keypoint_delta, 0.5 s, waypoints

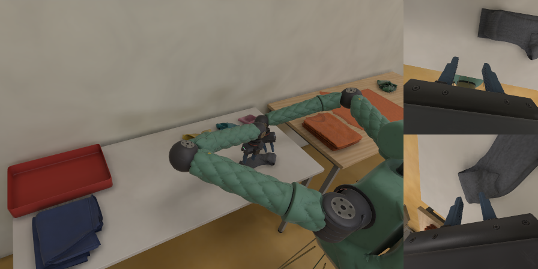R 520 1108 1203, 42 90 -14, -85 44 30, 33. L 350 1028 1028, 0 100 0, 87 0 49, 50. Base. Camera 1990, 6 65 76, 100 -9 0

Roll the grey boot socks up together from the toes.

R559484480440538520414506529 L500500500 B500500500
